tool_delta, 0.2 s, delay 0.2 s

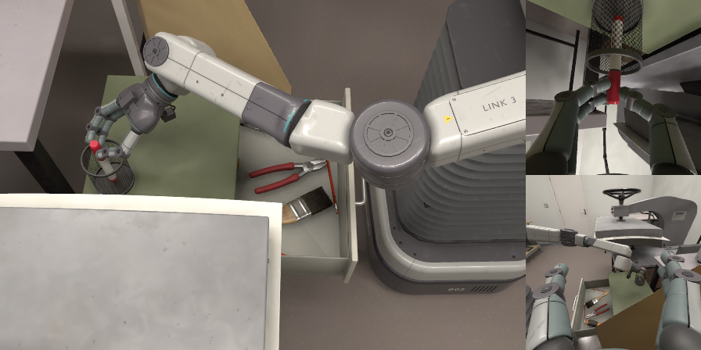R -30 533 886, -17 14 -98, -99 -3 17, 126, tips 0 -75 146, 12 74 147, -12 74 147. L -297 866 522, -74 57 -35, 43 1 -90, 12, tips 0 16 145, 12 -12 146, -12 -16 146. Camera 1157, 0 88 47, 100 0 0

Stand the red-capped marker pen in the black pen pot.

R500500500 L510499506500500500488t500487495i500511496m500513495
